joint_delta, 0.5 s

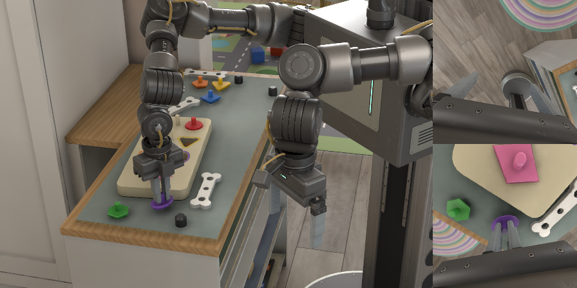R joints 106 16 -117 90 -67 15 69, 565 -154 51, 0 0 -100, -100 -7 0, 13. L joints 137 31 -133 92 -75 39 141, 541 330 258, 0 0 -100, 0 -100 0, 110. Torso joints 638. Base. Camera 1170 1142 1024, -44 -74 -51, -85 53 -4

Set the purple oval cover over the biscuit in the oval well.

R632589509644463569359494 L500499500499499501500500
